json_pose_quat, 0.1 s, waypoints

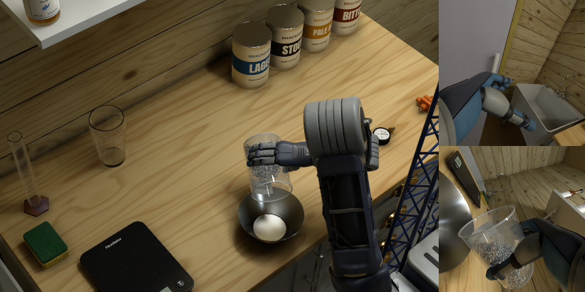R 77 -551 1033, 23 -64 -73, 76 -35 54, 81, tips 14 -14 101, 18 83 106, 4 81 106, -11 81 102. L 624 4 1231, 4 -93 -37, -100 -3 -4, 81, tips 13 10 103, 18 -89 104, 3 -89 105, -11 -90 102. Camera 810 180 2310, -41 -50 -76, -78 62 1
{"right": {"position": [0.077, -0.551, 1.033], "rotation": [0.362, 0.819, 0.441, -0.056], "gripper": 0.081, "thumb": [0.014, -0.014, 0.101], "index": [0.018, 0.083, 0.106], "middle": [0.004, 0.081, 0.106], "ring": [-0.011, 0.081, 0.102]}, "left": {"position": [0.624, 0.004, 1.231], "rotation": [0.379, 0.586, -0.585, 0.413], "gripper": 0.081, "thumb": [0.013, 0.010, 0.103], "index": [0.018, -0.089, 0.104], "middle": [0.003, -0.089, 0.105], "ring": [-0.011, -0.090, 0.102]}}

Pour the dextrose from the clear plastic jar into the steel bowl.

{"right": {"position": [0.079, -0.549, 1.035], "rotation": [0.365, 0.811, 0.452, -0.072], "gripper": 0.068, "thumb": [0.012, -0.006, 0.102], "index": [0.018, 0.074, 0.108], "middle": [0.004, 0.076, 0.106], "ring": [-0.010, 0.078, 0.103]}, "left": {"position": [0.624, 0.004, 1.230]}}
